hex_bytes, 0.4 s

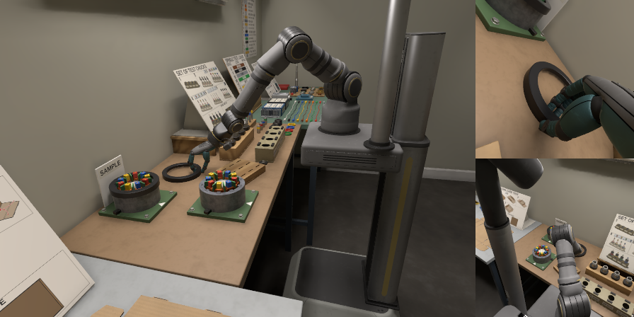R -162 440 973, -14 99 0, -99 -14 0, 13, tips 13 27 104, 18 53 105, 3 53 105. Base. Camera 1274, -2 38 92, 100 5 0

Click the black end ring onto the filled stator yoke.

7FF82F6F4800800800FFF8068347ED8007EC7F97FB7E97F6800800800
